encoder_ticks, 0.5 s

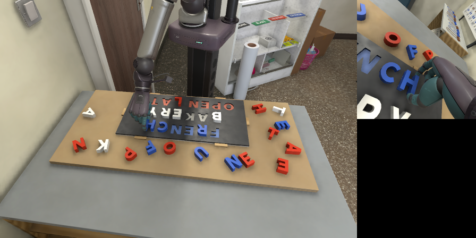R joints -16 56 -19 103 -55 -26 49, 583 64 49, 0 0 -100, 93 36 0, 29, tips 15 16 124, 15 76 125, 7 45 62, -10 42 56, -22 41 51. Torso joints 778. Base. Camera 1029 491 682, -60 -36 -71, -50 86 -2
1865,2685,1836,3217,1420,1747,2609,29,15,16,124,15,76,125,7,45,62,-10,42,56,-22,41,51,778,0,0,2048

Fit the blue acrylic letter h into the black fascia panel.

1863,2698,1834,3213,1436,1741,2598,14,16,31,122,17,62,123,7,44,63,-10,42,57,-21,41,51,778,0,0,2048
